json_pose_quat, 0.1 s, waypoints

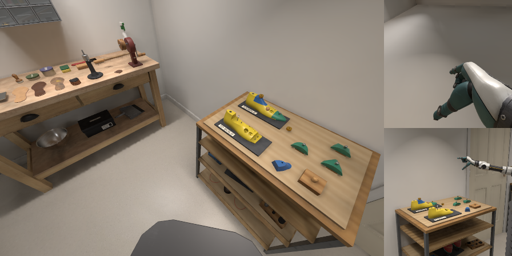R 589 -554 1214, 92 -1 -39, 39 13 91, 72, tips 15 -12 123, 15 106 124, 6 44 75, -10 40 66, -21 39 60. Base. Head 10 43. Camera 97 8 1425, 68 13 -72, 17 -99 -1
{"arm": {"position": [0.589, -0.554, 1.214], "rotation": [0.416, 0.553, 0.625, 0.360], "gripper": 0.072, "thumb": [0.015, -0.012, 0.123], "index": [0.015, 0.106, 0.124], "middle": [0.006, 0.044, 0.075], "ring": [-0.010, 0.040, 0.066], "little": [-0.021, 0.039, 0.060]}, "base": [0.000, 0.000, 0.000], "head": [0.170, 0.757]}

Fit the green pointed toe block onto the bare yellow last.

{"arm": {"position": [0.585, -0.562, 1.165], "rotation": [0.306, 0.607, 0.662, 0.316], "gripper": 0.071, "index": [0.016, 0.106, 0.124], "middle": [0.006, 0.043, 0.075], "ring": [-0.010, 0.041, 0.066]}}
